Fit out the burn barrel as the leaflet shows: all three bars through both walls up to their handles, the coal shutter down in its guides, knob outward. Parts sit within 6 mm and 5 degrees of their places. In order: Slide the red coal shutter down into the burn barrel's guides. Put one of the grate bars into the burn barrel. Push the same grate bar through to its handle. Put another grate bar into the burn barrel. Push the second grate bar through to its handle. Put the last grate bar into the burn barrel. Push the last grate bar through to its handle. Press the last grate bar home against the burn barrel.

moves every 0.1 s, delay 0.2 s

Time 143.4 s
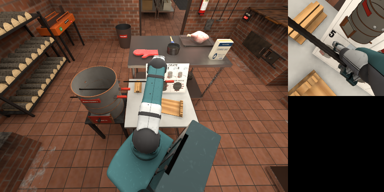C552 R523696430494580440508560579000t564596579i523547557m505546556e515588365 E447553

R500499500m500502497
hold
hold
hold
hold
hold
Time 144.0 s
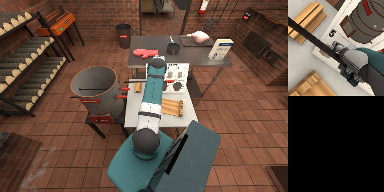C552 R523696430494580440508560579000t564596579i523546556m505545554e515588365 E447553

R492496500
R485493500501499500500
R480493500
R480495500
R480498500
R483499500
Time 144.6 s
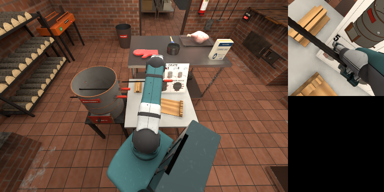C552 R517695430494580440508560580000t564596579i523546556m505545554e511585365 E447553

R489499500
hold
hold
hold
R485498500
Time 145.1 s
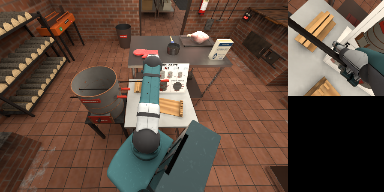C552 R511695429494580440508560580000t564596579i523546556m505545554e508585365 E447553

R468499500
R453499500
R446500500
R443500500
R442500499
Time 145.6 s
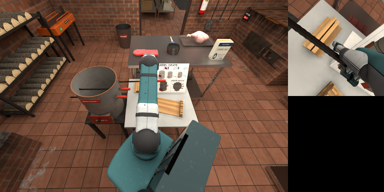C552 R497695429494580440507560580000t564596579i523546556m505545554e500584365 E447553

R443500499
R443500499
R447500499
R453500499
R463499500
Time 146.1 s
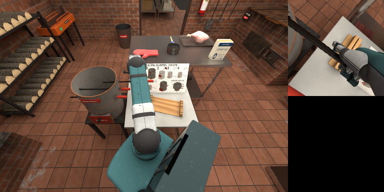C552 R465696429494580440507560580000t564596579i523546556m505545554e484587364 E447552

R472499500
R485499500
hold
hold
hold
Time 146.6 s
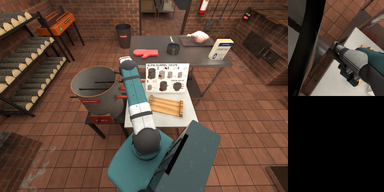C552 R453696429494580440507560580000t564596579i523546556m505545554e478590364 E447552

R500500500500499500500i500501497m500502497
Ri500500504m500500505
R500499500500500500500i499503520m500504521
Ri499512531m500514538
Ri500515528m500517534
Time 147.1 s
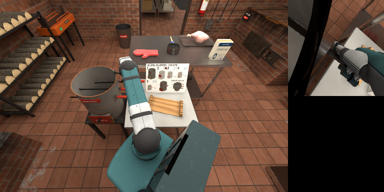C552 R453696428495580440507560579000t564596579i523545558m505545557e478591364 E447552

Ri500512515m500515518
Ri500507506m500507506
Ri500502501m500501501
R501500500500501500500i500510510m500511512
R506500500500505500500m500511511
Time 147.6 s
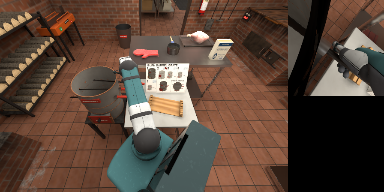C552 R453696429495580440507560580000t564596579i522560590m505562594e478590364 E447552

R514501501500509500500
R525502501500512500500
R534503501500512500500
R543505501500508500500
R548506501
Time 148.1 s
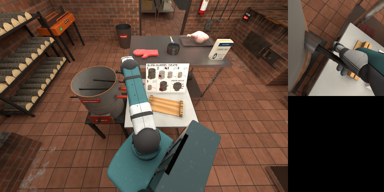C552 R460696429487580441518560578000t564596579i522570600m505572605e483588364 E447553

R551506501504500500500
R549506500507500500500
R539504499509500500500
R527503499508500500500
R513502499
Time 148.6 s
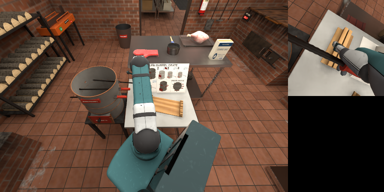C552 R484700430483583447522555581000t564596579i522570600m505572605e496583365 E447552

R505501500
hold
hold
R500499500i500491491m500489491
Rm500489490
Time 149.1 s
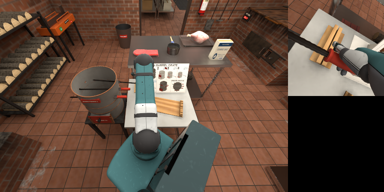C552 R489700430483586452521551583000t564596579i522570600m505572605e498582364 E447552

Ri500501501m500490490
Ri500498498m500498498
Ri500498497m500498497
Rt498501500i500496496m500497497
Ri500496496m500496496
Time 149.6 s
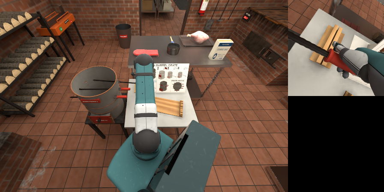C552 R489700430483586452521551583000t564596579i522562594m505561595e498582364 E447553

Rt500500501i500495495m500496495
Rm500496495
Ri500497495m500497495
Ri500497496m500497495
Ri500497496m500497495
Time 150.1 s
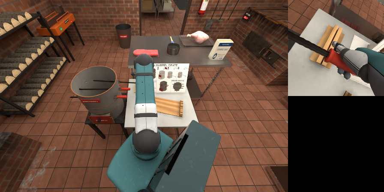C552 R489700430483586452521551583000t565596580i522556590m505556587e498582364 E447552

Ri500497496m500498495
Ri500497496m500498495
Ri500497495m500498495
Ri500497495m500498495
Ri500497495
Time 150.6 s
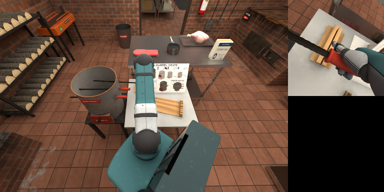C552 R489700430483586452521551583000t565596580i522551586m505552582e498582364 E447553

Rm500499495
Ri500498495m500499495
Ri500498495
R500500500i500498495m500499496
R494498500496500500500i500498495m500499496
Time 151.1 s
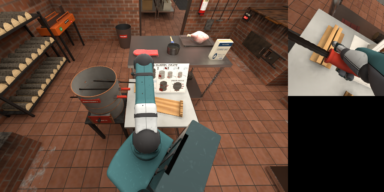C552 R489700430483586452521551583000t565596579i522546582m505549577e498582364 E447553

R487496499492500500500m500499496
R477494499492500500500i500498496
R471494499494500500500m500500497
R472495499496500500500m500500497
R479497499i500499497m500500497
